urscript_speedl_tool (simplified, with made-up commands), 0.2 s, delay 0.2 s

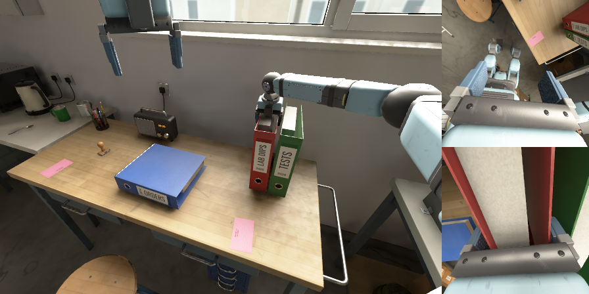R 208 416 746, 9 99 14, 95 -4 -31, 83. L -132 89 370, 0 100 0, 90 0 43, 94. Camera 696, 0 60 80, 100 0 0

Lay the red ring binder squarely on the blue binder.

right: speedl(in_tool([-0.003, -0.001, 0.001, 0.00, 0.00, 0.00]), a=5)
right: rq_move(140)
left: speedl(in_tool([0.000, 0.000, 0.000, 0.00, 0.00, 0.00]), a=5)
left: rq_move(0)
